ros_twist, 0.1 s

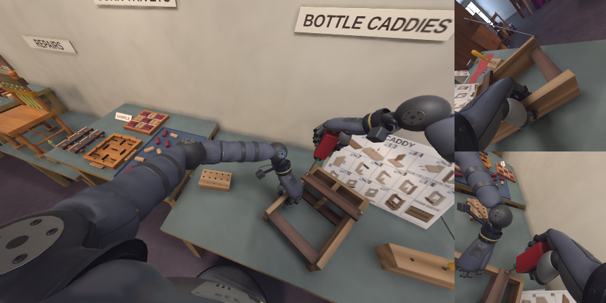R 578 -158 307, 4 5 -100, 61 79 6, 32, tips -6 22 121, 22 65 124, 6 73 125, -12 71 122, -27 68 109. L 478 -101 74, 4 -3 -100, 53 85 0, 13, tips 15 -32 124, 22 -59 125, 4 -60 126, -12 -60 121, -28 -60 109. Base. Head 20 47. Camera 125 26 672, 64 23 -73, 34 -94 0

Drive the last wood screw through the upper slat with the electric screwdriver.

right_twist: {linear: {x: -0.016, y: -0.016, z: 0.010}, angular: {x: 0.00, y: 0.00, z: 0.00}}
right_gripper: {position: 0.017}
right_thumb: {thumb_x: 0.000, thumb_y: 0.000, thumb_z: 0.000}
right_index: {index_x: 0.000, index_y: 0.000, index_z: 0.000}
right_middle: {middle_x: 0.000, middle_y: 0.000, middle_z: 0.000}
right_ring: {ring_x: 0.000, ring_y: 0.000, ring_z: 0.000}
right_little: {little_x: 0.000, little_y: 0.000, little_z: 0.000}
left_twist: {linear: {x: 0.000, y: 0.000, z: 0.000}, angular: {x: 0.00, y: 0.00, z: 0.00}}
left_gripper: {position: 0.000}
left_thumb: {thumb_x: 0.000, thumb_y: 0.000, thumb_z: 0.000}
left_index: {index_x: 0.000, index_y: 0.000, index_z: 0.000}
left_middle: {middle_x: 0.000, middle_y: 0.000, middle_z: 0.000}
left_ring: {ring_x: 0.000, ring_y: 0.000, ring_z: 0.000}
left_little: {little_x: 0.000, little_y: 0.000, little_z: 0.000}
cmd_vel: {linear: {x: 0.000, y: 0.000}, angular: {z: 0.00}}
head: {pan: 0.00, tilt: 0.00}
